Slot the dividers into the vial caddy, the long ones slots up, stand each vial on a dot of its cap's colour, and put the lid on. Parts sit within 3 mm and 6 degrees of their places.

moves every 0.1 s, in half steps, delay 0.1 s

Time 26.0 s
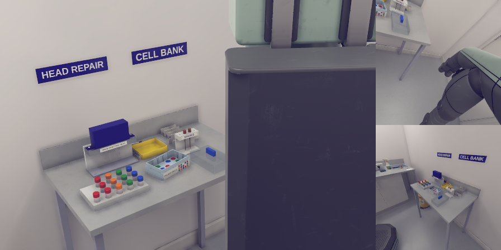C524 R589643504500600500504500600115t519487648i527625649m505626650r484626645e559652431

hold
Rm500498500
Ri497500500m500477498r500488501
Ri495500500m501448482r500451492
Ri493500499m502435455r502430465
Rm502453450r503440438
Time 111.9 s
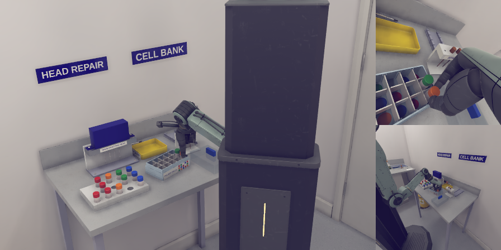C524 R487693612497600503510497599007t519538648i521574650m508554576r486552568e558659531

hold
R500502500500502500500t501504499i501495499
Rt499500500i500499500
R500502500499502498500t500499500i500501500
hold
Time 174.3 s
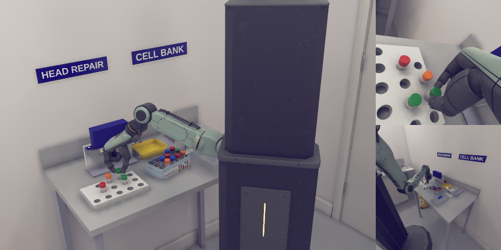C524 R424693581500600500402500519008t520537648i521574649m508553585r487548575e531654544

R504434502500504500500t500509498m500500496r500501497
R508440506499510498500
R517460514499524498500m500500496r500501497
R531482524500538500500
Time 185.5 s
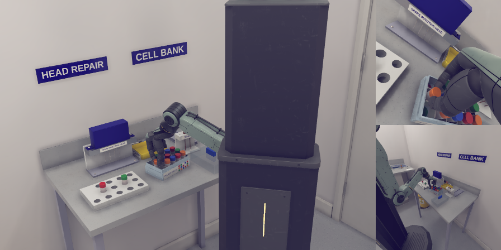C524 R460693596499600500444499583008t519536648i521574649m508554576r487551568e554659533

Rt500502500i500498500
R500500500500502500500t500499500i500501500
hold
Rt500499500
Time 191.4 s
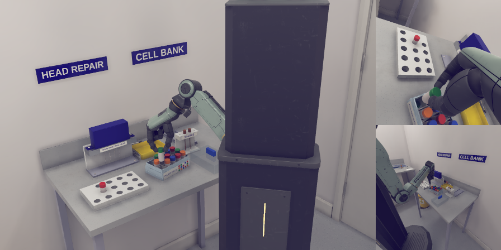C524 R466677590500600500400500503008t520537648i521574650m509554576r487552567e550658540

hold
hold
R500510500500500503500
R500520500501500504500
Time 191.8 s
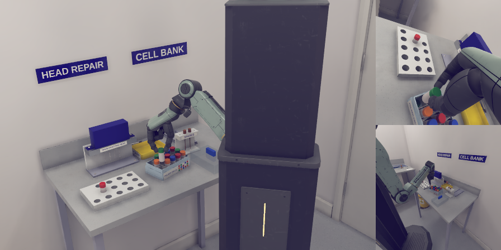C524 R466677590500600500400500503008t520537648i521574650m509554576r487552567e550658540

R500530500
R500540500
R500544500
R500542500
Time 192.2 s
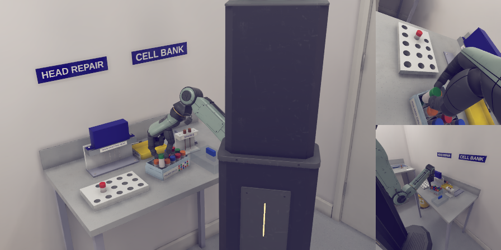C524 R466685590499600500400499502008t520537648i521574650m509554576r487552567e552659537

R500534500
R502524499
R502514499
R500510500
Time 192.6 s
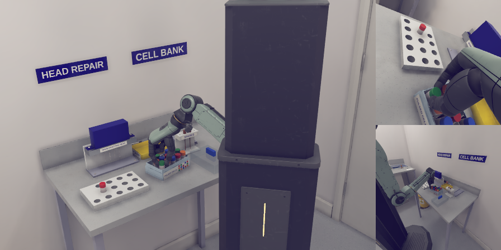C524 R466692590498600500400498503008t520537648i521574650m509554576r487552567e554659535

hold
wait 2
Rt501507498i501494498
R500502500498502501500t500502500i500498500
Rt500499500i500501500
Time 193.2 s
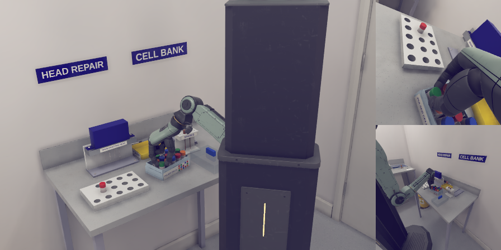C524 R466693590498600500400498503008t520537648i521574650m509554576r487552567e555659535

hold
Rt500499500
R500500500t500499500i500501500
Rt500497500i499503500
Rt501493500i499508500m500499503r500498504
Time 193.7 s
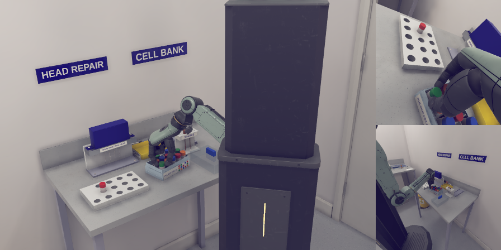C524 R466693590498600499400498503011t519535648i521576650m509554576r487552567e555659535

Rt500490500i499511500m500500505r500497507
Ri499509500m500498509r500497508
Rm499499509r500498507
Rt500498500i500502500m499500507r500499506
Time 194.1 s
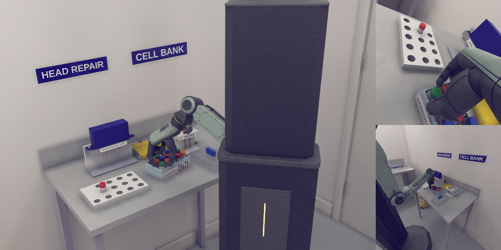C524 R466693590498600499400498503025t519525648i520587650m509552583r487549574e555659535

R501496502m500500503r500500504
R501486502m500501503
R500476500
R497468497500502500500
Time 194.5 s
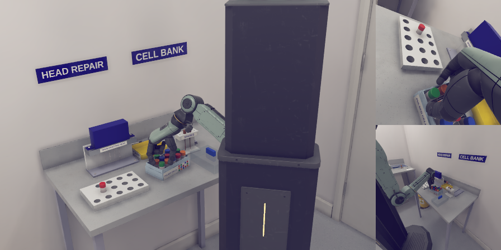C524 R466691590498600500400498504027t519524648i520588650m508552588r487548579e555659535

R489470494500508500500
R477484486500518500500
R461496476500528500500
R446500468499538498500
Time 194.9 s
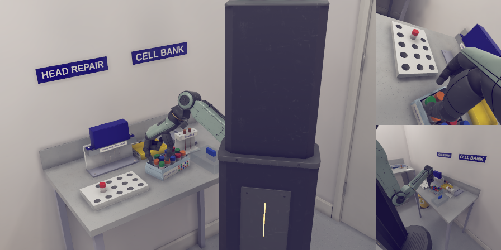C524 R462686588498600500401498514027t519524648i520588650m508553589r487548579e554659535

R436500463499546498500
R433500463500548500500
R433500463500548500500
R432498461500548500500
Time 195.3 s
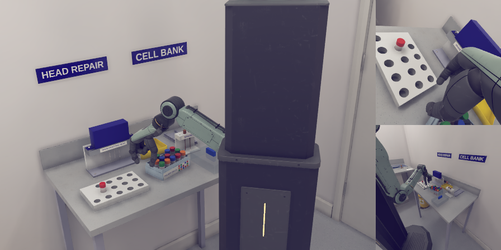C524 R448686580499600500411500546027t519524648i520588650m508553589r487548579e551659535

R431500460500550500500
R429500458500552500500
R425500456500554500500
R424500455500556500500
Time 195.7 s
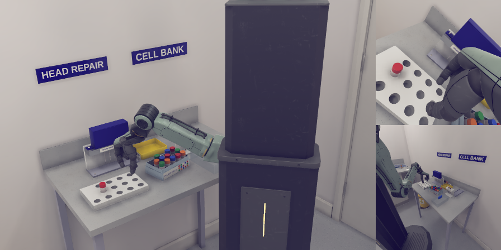C524 R433686571500600500436500577027t519524648i520588650m508553589r487548579e538657535

R424498455500556500500
R426498458500554500500
R443504468500542500500
R463510479500528500500
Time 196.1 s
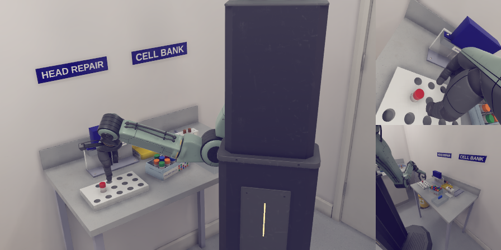C524 R416686562500600500472500596027t519524648i520588650m508553589r487548579e515649532

R482516489498514501500
R495518497498504501500
R500512500
hold
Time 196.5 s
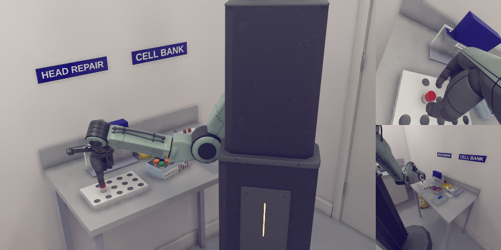C524 R413690560500600500482500598027t519524648i520588650m508553589r487548579e507645530

hold
hold
R502512499t500503500i500498500
R502522499t500506500i500494500
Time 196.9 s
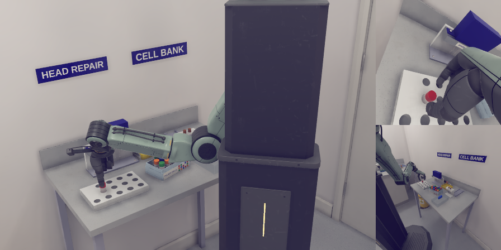C524 R412690560500600500481500598027t519524648i520588650m508553589r487548579e508645530

R502524499t500509500i500491500
R500518500t500511500i501489500
R500510500t500510500i501490500
Rt500502499i500496499m500500499
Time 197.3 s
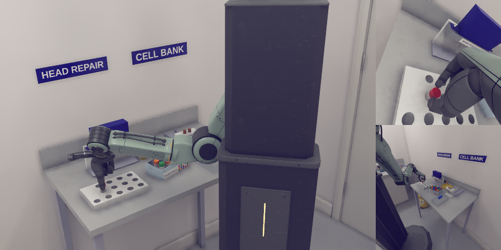C524 R413695559500600500481500598012t519535649i521578650m508553589r487548579e508646530

Rt500498500i500499500m500500501
Rt500501499i500496499m500500499
Rt501506499i501493499m500500497r500500497
Rt501510498i502490497r500500496
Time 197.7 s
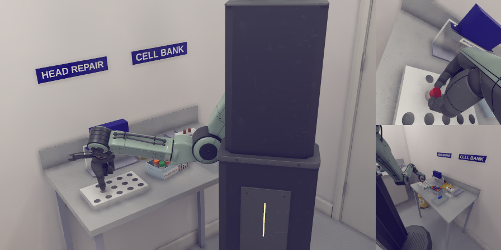C524 R413695559500600500481500598010t519535648i521575650m508553589r487548579e508646530

R500490500m500500496
R500478500t501509498m500500496r500500497
R500456500m500500496r500500497
R503438500m500500496r500500497
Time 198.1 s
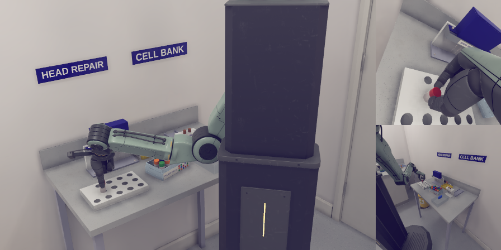C524 R413692559500600500481500598008t520536648i522574649m508553584r487549575e508646530

R507432505m500500496r500501497
R515440514500502500500m500500496r500501497
R533462535500506500500
R557484557502508499500t501510498m500500497r500501497
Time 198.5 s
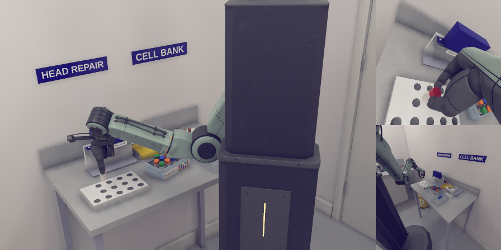C524 R415678561499600500482500598008t520536648i522574649m508553579r487550571e507645531

R577496576500510497500
R587500586499514498500m500501498r500501498
R591502590500514500500
R591502590502514499500
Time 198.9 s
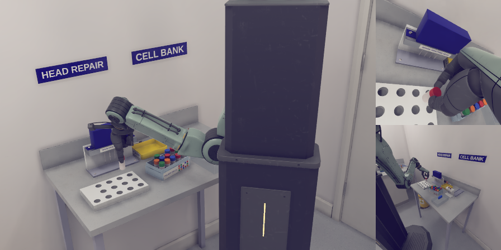C524 R432677579500600499491501600008t520537648i522574649m508554576r487551568e517650536

R587502586502514499500
R581500578502512499500
R564500561502508499500
R541502541502506499500
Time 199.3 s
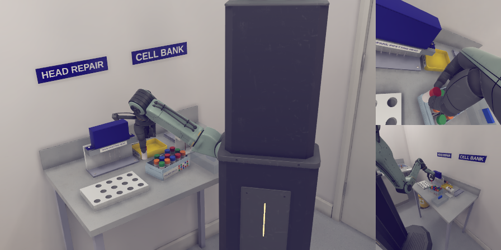C524 R451677597499600499500501600008t520537648i522574649m508554576r487551568e529654540

R521502521
R507502508
hold
hold
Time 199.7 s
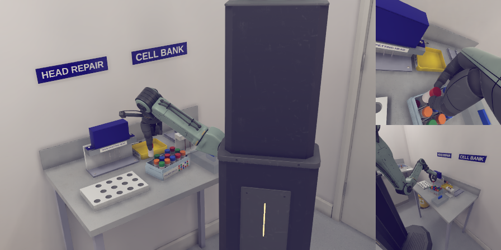C524 R455677601500600500502500600008t520537648i522574649m508554576r487551568e532655541

hold
R499508498
R500520497499500498500
R502532499
R500540500
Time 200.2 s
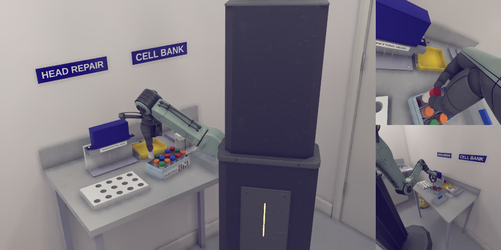C524 R455680601500600500502500600008t520537648i522574649m508554576r487551568e532655541

R500544500
R500540500
R500532500
R502524499
